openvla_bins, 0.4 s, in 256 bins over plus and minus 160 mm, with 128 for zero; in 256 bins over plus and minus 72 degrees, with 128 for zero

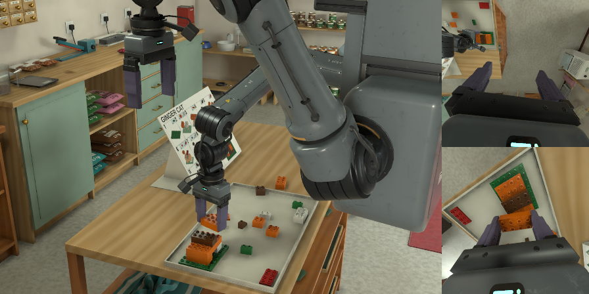R -25 202 1404, 0 92 38, -76 -25 60, 62. L -137 -103 1030, -1 92 38, -53 32 -78, 94. Base. Camera 831, 0 -92 -38

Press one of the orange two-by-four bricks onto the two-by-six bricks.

103 146 97 128 105 118 143 128 128 128 128 128 128 255 128 128 128
